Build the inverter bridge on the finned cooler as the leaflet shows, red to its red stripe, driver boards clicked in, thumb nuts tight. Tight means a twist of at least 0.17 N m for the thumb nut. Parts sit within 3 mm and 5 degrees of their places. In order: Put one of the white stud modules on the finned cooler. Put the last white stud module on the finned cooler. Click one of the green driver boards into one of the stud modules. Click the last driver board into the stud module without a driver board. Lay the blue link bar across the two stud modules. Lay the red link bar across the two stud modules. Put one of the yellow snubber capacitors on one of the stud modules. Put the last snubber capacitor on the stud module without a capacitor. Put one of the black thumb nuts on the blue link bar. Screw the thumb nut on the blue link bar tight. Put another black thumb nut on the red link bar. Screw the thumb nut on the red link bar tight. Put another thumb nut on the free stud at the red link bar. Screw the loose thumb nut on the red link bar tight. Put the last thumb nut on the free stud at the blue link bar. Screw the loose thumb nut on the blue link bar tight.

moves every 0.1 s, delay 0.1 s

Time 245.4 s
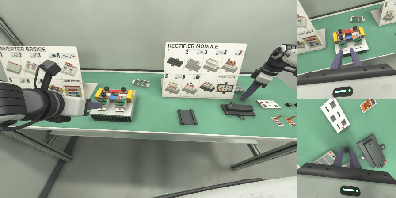C548 R641612358500600500430500429024e614534288 L445581318509577564599500486032e370540247

R483471498500494500500e510480488
R466475497500489500500e513479484
R455483495499485500500
R449490495499483501500
R447494496500482501500
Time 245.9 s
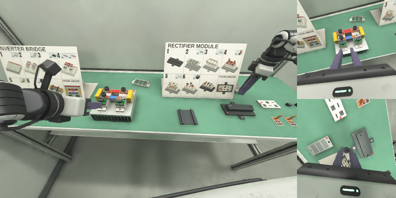C548 R625600357501600500445501417024e619525282 L445581318509577564599500486032e370540247

R447495495500482501500
R447494495499482501500
R447494495499482501500
R447494496500482501500e491493510
R447494495500482501500e489491511
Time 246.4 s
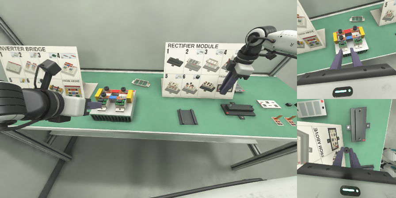C548 R596597354501600500476500403024e619523282 L445581318509577564599500486032e370540247

R447494495500482501500
R447494496500482500500
R448494496499482500500
R448494495499482501500
R447495495500482501500
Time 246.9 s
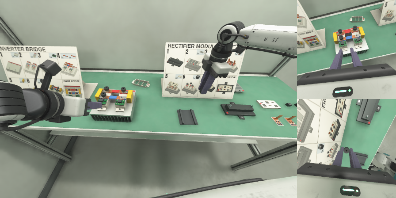C548 R566593351501600500511500401024e611519289 L445581318509577564599500486032e370540247

R447494495500482501500e474491517
R448494495500482500500
R448494496500482500500
R448494495500482501500
R448494496500482501500
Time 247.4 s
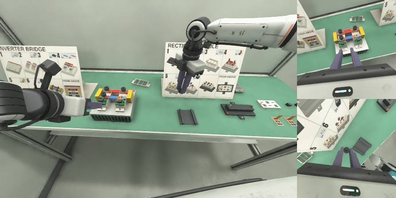C548 R537590348501600500545499411024e595515299 L445581318509577564599500486032e370540247

R447494496500482501500
R447494495500483501500
R448494495501483500500
R448494496501482500500
R447494496500482501500
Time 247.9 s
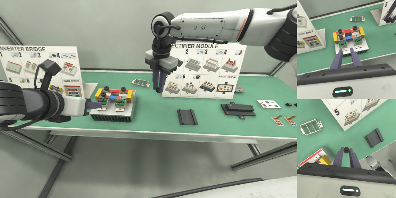C548 R508587346501600500572499431024e574514307 L445581318509577564599500486032e370540247

R447494495500482501500
R448494495501482501500
R448494496501482500500
R447496496501482500500
R449499496501483501500
